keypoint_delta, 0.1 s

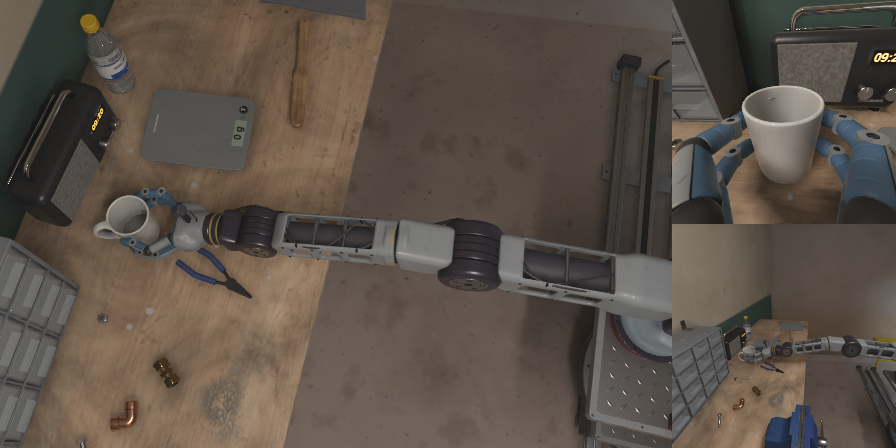R -358 1190 419, -96 23 15, 15 1 99, 71, tips 18 -43 146, 18 44 146, -18 43 146, -18 -42 146. Base. Camera 1247, 2 94 33, 100 -2 0

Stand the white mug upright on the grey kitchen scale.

R504473508501500516498500486t500519497i500471495m500472495r500529494 B500500500
